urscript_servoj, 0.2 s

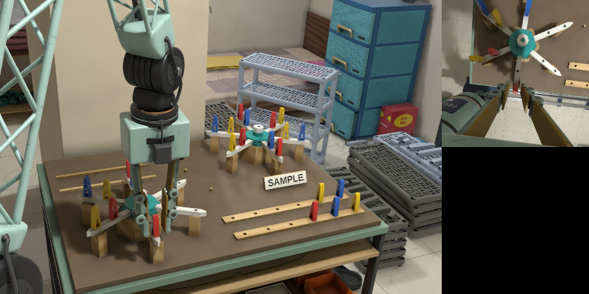R joints 48 18 141 0 21 -47, 330 -336 891, 0 0 -100, -2 -100 0, 32. Torso joints 22. Base. Camera -568 -77 1538, 82 -36 -45, -39 -92 5
servoj([0.8438, 0.3144, 2.4694, 0.0044, 0.3589, -0.8286])
rq_move(208)
set_torso([0.022])
set_base([0.000, 0.000, 0.0000])

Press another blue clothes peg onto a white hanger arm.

servoj([0.8438, 0.3062, 2.4670, 0.0043, 0.3690, -0.8285])
set_base([0.000, 0.000, -0.0001])
